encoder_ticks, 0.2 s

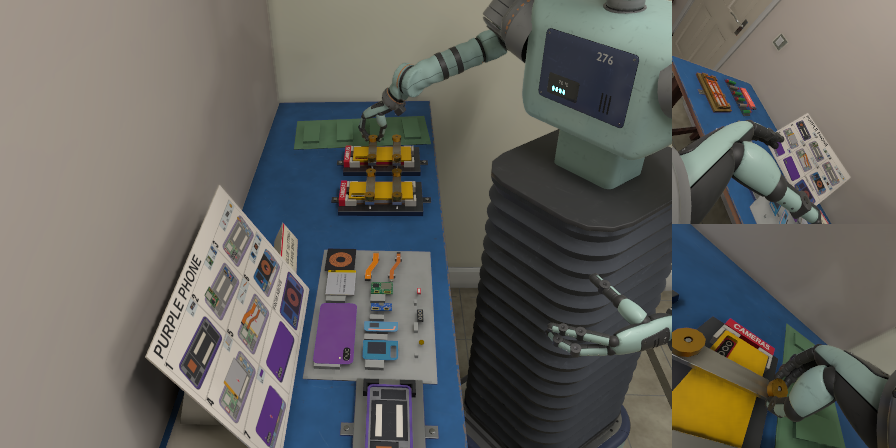R joints -54 39 28 110 41 -50 60, 93 -611 872, 1 0 -100, 57 -82 0, 19, tips 13 24 104, 20 56 105, 5 55 105. L joints 9 90 -38 112 30 30 131, 417 291 1109, 17 -98 6, -94 -15 29, 81, tips 13 10 103, 18 -89 104, 3 -89 105. Torso joints 356. Base. Camera 984 622 1688, -42 -69 -59, -83 55 -5
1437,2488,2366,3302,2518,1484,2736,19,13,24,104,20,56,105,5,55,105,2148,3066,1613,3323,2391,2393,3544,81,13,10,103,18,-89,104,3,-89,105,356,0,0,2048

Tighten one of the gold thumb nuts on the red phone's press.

1467,2451,2382,3319,2495,1397,2813,3,16,48,95,18,45,101,4,44,100,2149,3066,1613,3322,2391,2393,3544,81,13,10,103,18,-89,104,3,-89,105,356,0,0,2048
